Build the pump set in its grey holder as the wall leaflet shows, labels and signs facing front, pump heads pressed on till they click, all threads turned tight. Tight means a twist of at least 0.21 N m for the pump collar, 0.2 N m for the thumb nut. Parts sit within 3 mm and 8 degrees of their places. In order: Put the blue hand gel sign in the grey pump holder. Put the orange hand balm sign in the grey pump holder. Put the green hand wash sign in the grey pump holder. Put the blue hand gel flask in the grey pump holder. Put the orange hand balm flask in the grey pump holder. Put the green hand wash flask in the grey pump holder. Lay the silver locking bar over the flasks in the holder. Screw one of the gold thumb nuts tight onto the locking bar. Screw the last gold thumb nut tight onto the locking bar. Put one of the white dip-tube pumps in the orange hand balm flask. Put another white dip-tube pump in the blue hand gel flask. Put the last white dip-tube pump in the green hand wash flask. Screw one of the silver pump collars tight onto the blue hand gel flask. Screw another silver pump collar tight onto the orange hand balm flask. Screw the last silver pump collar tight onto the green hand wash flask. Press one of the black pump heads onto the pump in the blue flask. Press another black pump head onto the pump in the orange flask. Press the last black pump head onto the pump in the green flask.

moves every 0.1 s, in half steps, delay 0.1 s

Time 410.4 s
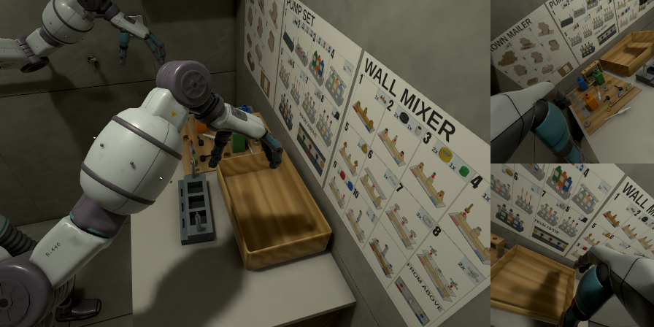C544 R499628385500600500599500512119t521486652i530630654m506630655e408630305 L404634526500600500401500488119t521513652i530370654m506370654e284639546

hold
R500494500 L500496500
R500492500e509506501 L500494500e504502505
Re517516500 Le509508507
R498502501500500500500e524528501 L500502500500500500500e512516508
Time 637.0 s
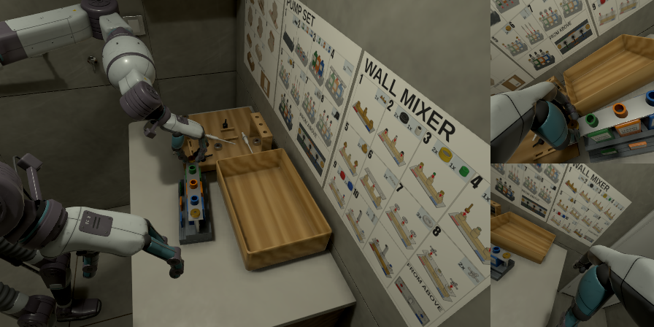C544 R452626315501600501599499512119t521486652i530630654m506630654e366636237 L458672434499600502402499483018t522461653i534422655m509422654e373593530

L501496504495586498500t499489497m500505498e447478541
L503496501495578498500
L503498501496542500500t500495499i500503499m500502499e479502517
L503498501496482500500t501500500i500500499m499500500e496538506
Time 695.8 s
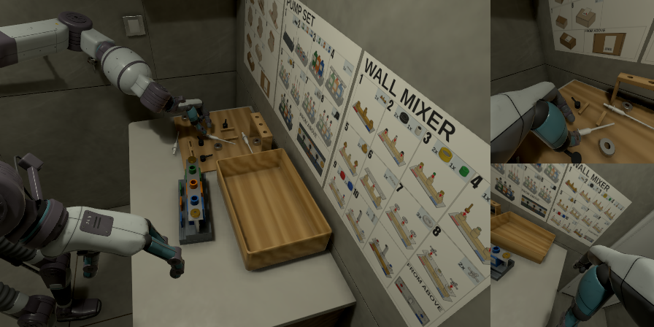C544 R452626315501600501599499512119t521486652i530630654m506630654e366636237 L463693501547587486467503406011t522465653i523421655m509446593e338617549

L500502500t500499500i500499500m500499500
Lt500493499i501506499m500500498
Lt499505502i499493502m500500501
Lm500500501
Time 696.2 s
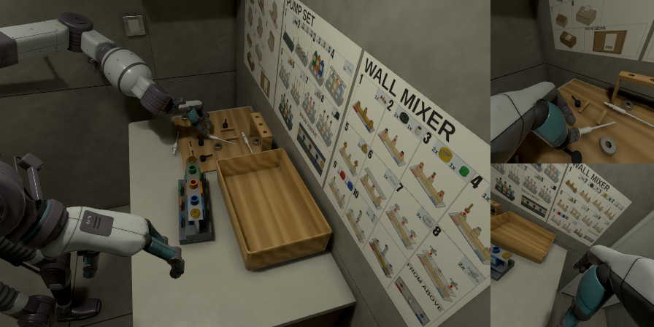C544 R452626315501600501599499512119t521486652i530630654m506630654e366636237 L463694501547587486467503406002t522458652i524426654m509445592e338617549

hold
Lt500502500
hold
L500502500
L502512499497500499500
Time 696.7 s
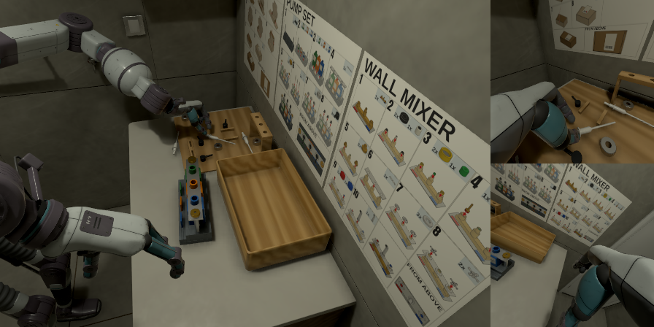C544 R452626315501600501599499512119t521486652i530630654m506630654e366636237 L463694501547587486467503406007t521462653i524422655m509445593e338617549

L502522499
L502526499497500499500
L502526499
L500524500
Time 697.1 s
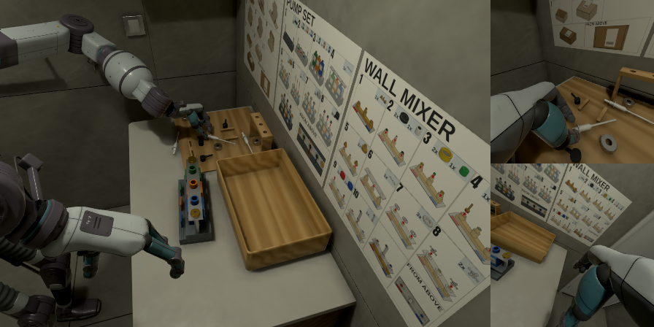C544 R452626315501600501599499512119t521486652i530630654m506630654e366636237 L463698501548587485467502406008t521462653i524422655m509445593e339619549

L500520500
hold
hold
hold
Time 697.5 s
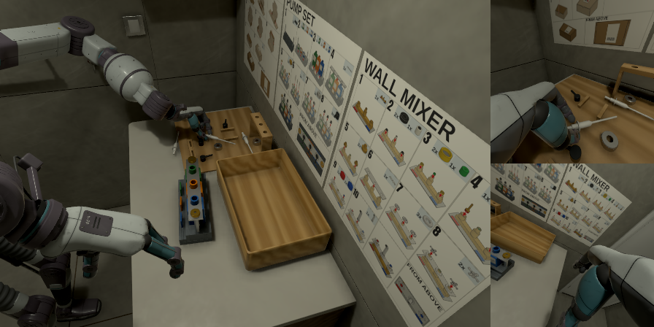C544 R452626315501600501599499512119t521486652i530630654m506630654e366636237 L463701501548587485467502406007t522461653i524422655m509445593e339620548

hold
Lt499497500i500504500
L500504500t499495500i500505500
Li501506500
Lt500494500i501506500
Lt500494500i501506500
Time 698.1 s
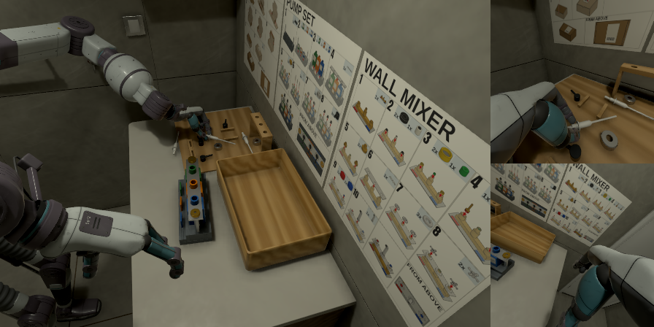C544 R452626314501600501599499512119t521486652i530630654m506630654e366636237 L463701500548587484467501406003t522459654i524427655m509445593e339620548

Lt500493499i501506500
Lt500492497i501506497m500500499
Lt501485495i502512495m500501496
Lt501480493i503517493
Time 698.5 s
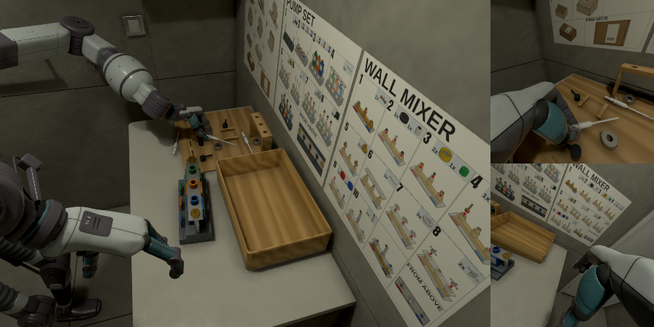C544 R452626315501600501599499512119t521486652i530630654m506630654e366636237 L463701501548586484467501406000t522458654i525431655m509445592e339620548

Lm500500496
Lm500500496
Lm500500496
Lm500500496
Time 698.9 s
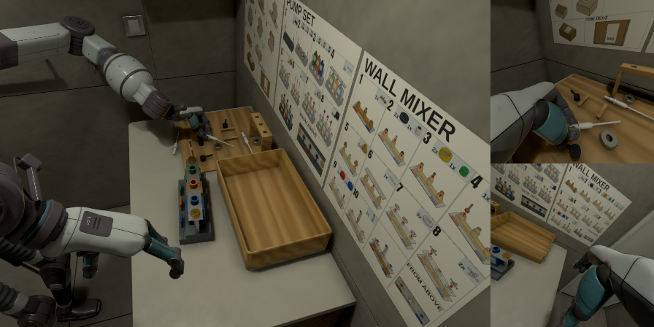C544 R452626314501600501599499512119t521486652i530630654m506630654e366636237 L463701500548586484467501406000t522457653i526431655m509446587e339620548

hold
Lt502481494m500500496
L501496504
L501482504m500500496
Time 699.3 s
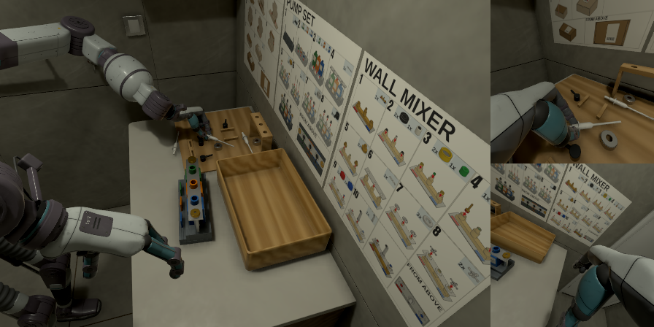C544 R452626315501600501599499512119t521486652i530630654m506630654e366636237 L463701500548587484467501406000t522457653i526431655m509446582e339620548

L501456502500500500500t502484495i501514495m500499497e494478507
L500430500t503490497i501509497e490468508
L499408492503502501500t503492498i500507498m500498499e494466507
L500396478508506503500m500499499e501466504
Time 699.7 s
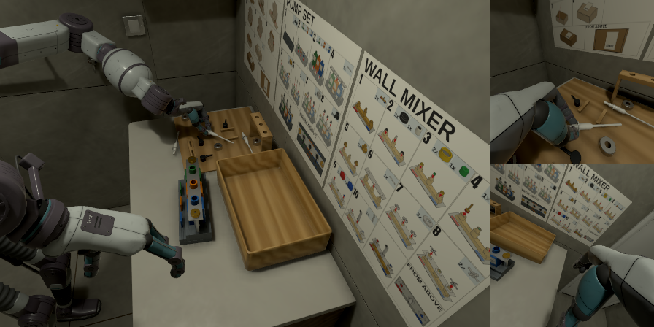C544 R452626315501600501599499512119t521486652i530630654m506630654e366636237 L464691501548586485467502406000t521457653i525430655m509445579e337615550

L500404463514512507500t503490497i501509497e516468498
L504416447522518511500t503489497i502511496e533472491
L504440434529524512500t502487496i502513495e547480483
L504456429530524511500t502485496i502514495e554486478
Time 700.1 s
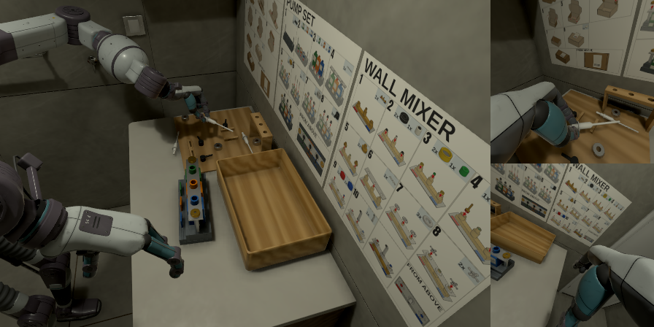C544 R452626315501600501599499512119t521486652i530630654m506630654e366636237 L463673495543590490460509409000t522457653i524430655m509444578e340610549

L503466432529524512500t503483495i503516494e554486474
L500472431529524514500t503485495i503514495e557486471
L500472431529524512500t502491497i501509497e558484468
L502474430529524512500t502492498i500508498e558482468
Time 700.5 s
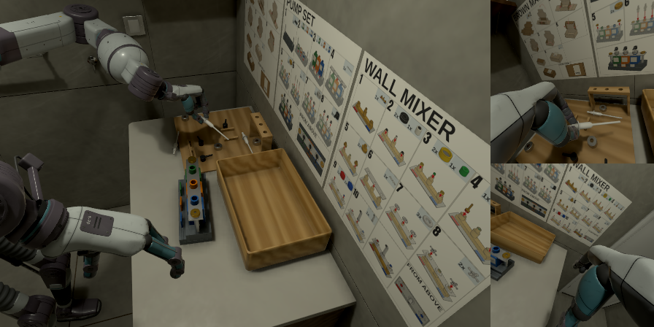C544 R452626315501600501599499512119t521486652i530630654m506630654e366636237 L463665479534594504442525423000t522456653i525430655m509444578e354606543

L503474432529524512500e559482463
L503472432529522512500e560478461
L500474431529522512500i501509497e559476459
L500474431529524512500e556474458
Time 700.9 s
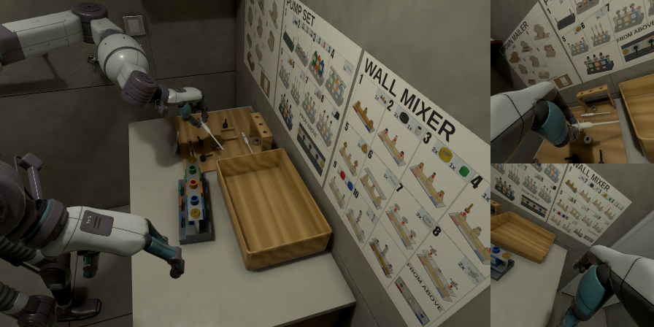C544 R452626315501600501599499512119t521486652i530630654m506630654e366636237 L463659466528594519428533439000t522457653i524430656m509444578e366602535

L500474431529524514500e556472456
L500474431529524514500e556472452
L500474431529524512500e553470450
L500476431529524512500e551468449
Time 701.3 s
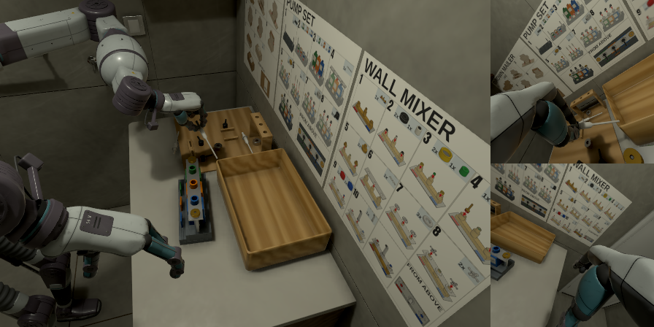C544 R452626315501600501599499512119t521486652i530630654m506630654e366636237 L463654452524591534416537460000t522457654i524430655m509444578e378596526

L500474431529524512500e551466445
L500474431529524512500e549464444
L498476432529522512500e546464443
L498472432529522512500e541462442
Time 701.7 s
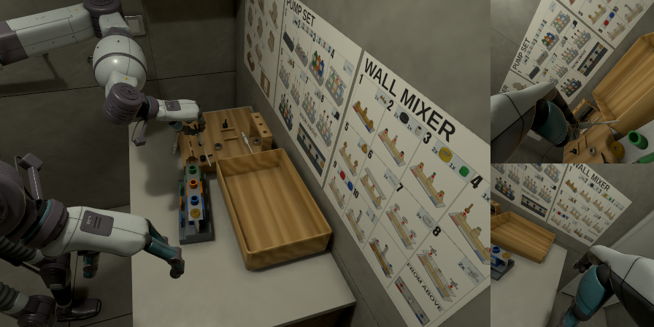C544 R452626315501600501599499512119t521486652i530630654m506630654e366636237 L463648439524584549408536483000t522457654i524430655m509444578e388589514

L498476432527524513500e539462441
L498474432527524513500e536462440
L498476432529524512500e534464441
L499472434528524510500e530458436
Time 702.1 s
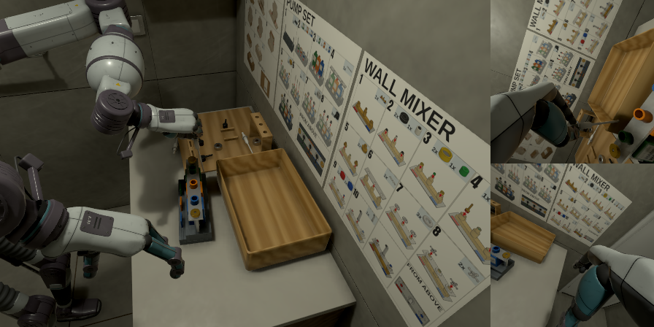C544 R452626315501600501599499512119t521486652i530630654m506630654e366636237 L463643425525575561404528505000t522457654i524430655m509444578e396581502

L497478434529524512500
L497474434527524513500
L498478436526522511500
L498482442523520510500e518466443
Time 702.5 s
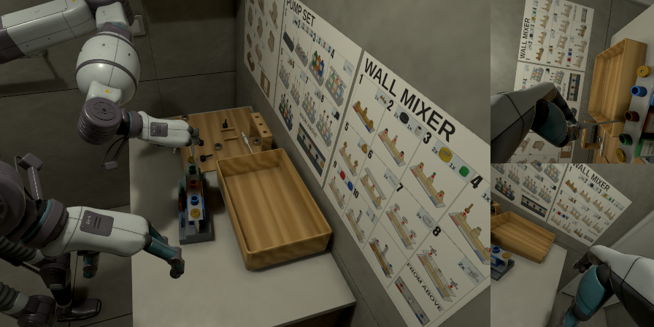C544 R452626315501600501599499512119t521486652i530630654m506630654e366636237 L463638414530564570405519524000t522457654i524430655m509444578e400575492

L498496458518514508500
L499510477510508504500t502490497
L499520492503504503500t502491497
hold
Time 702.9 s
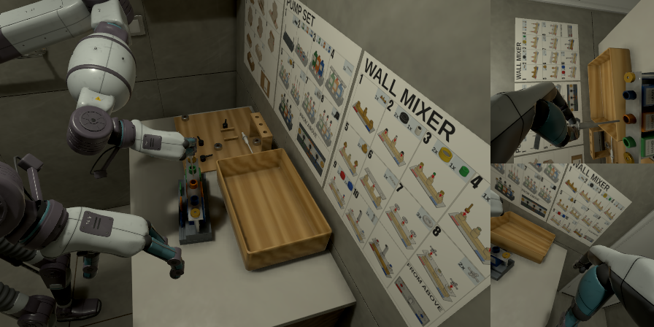C544 R452626314501600501599499512119t521486652i530630654m506630654e366636237 L462637404534556575407509536000t522457653i524430655m509444578e404572482

L501502502
L500500500
hold
hold
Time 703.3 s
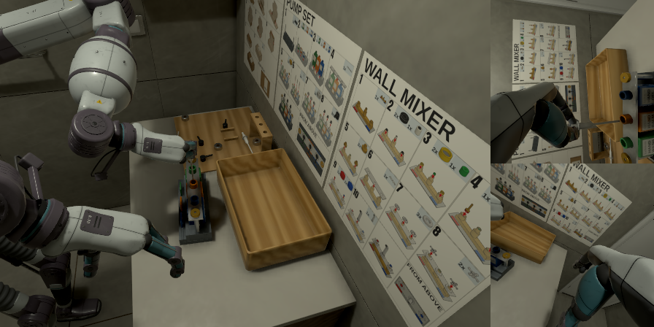C544 R452626315501600501599499512119t521486652i530630654m506630654e366636237 L463638405535556575407509536000t522457653i524430655m509444578e404572482

hold
hold
hold
L498504501499500498500
L497506499499500496500
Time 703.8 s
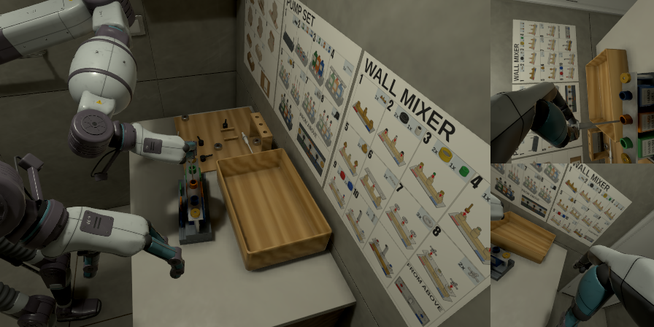C544 R452626315501600501599499512119t521486652i530630654m506630654e366636237 L463638404535556575407509536000t522457653i524430655m509444578e404572482

L497510499
L500510500499500498500
L500510500
L500508500
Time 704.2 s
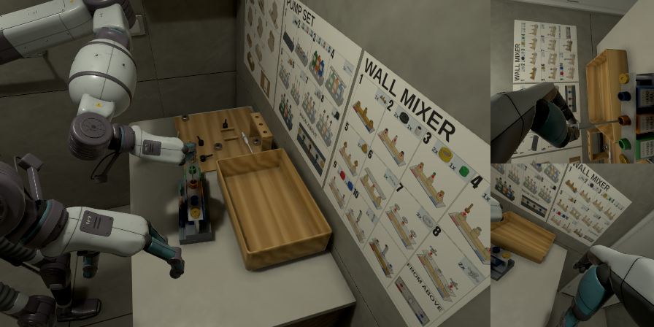C544 R452626315501600501599499512119t521486652i530630654m506630654e366636237 L462640404536556574407511536000t522457653i524430655m509444578e404573482

L500508500
L500510500
hold
hold
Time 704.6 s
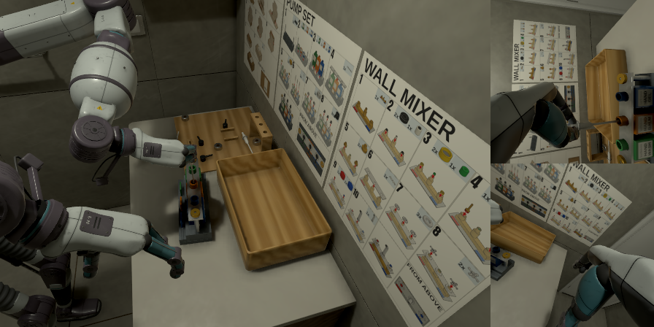C544 R452626315501600501599499512119t521486652i530630654m506630654e366636237 L462641404536556574407511536000t522457653i524430655m509444578e404574482

hold
L500516500
L500534500e505514496
L500556500e508526493
